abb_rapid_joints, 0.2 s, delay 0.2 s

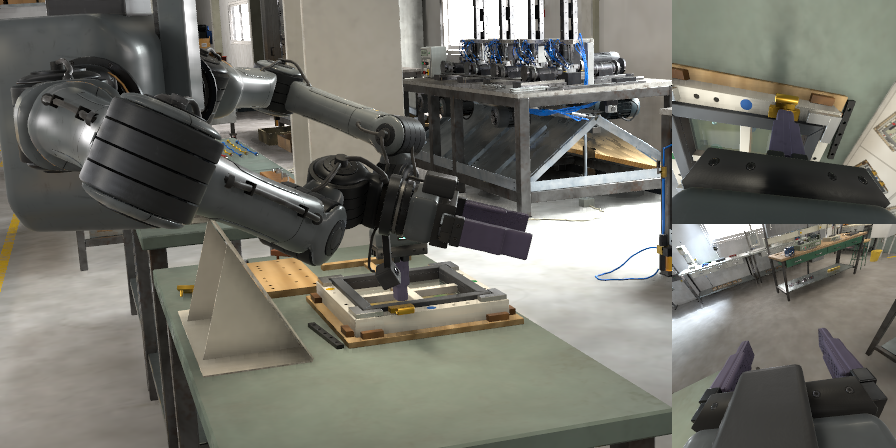R joints 91 60 -120 137 38 -73 69, 536 -202 330, 97 0 -26, 0 -100 0, 94. L joints 63 83 -83 114 -73 -11 -128, 340 450 82, 0 1 -100, -92 -39 0, 0. Torso joints 522. Base. Camera 508 -1308 575, -15 97 -20, 99 14 -6
T_ROB_R: MoveAbsJ [90.6,59.6,-119.8,136.5,37.6,-72.9,68.5], vmax, fine, tool0;
T_ROB_R: g_MoveTo 94.0;
T_ROB_L: MoveAbsJ [62.7,83.1,-83.0,113.9,-73.2,-11.2,-128.0], vmax, fine, tool0;
T_ROB_L: g_MoveTo 0.0;
Set_torso [522.2];
Set_base [0.0,0.0,0.0];

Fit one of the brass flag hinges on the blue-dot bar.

T_ROB_L: MoveAbsJ [61.9,82.8,-83.5,113.3,-72.0,-11.7,-128.5], vmax, fine, tool0;
Set_base [0.1,0.1,0.0];
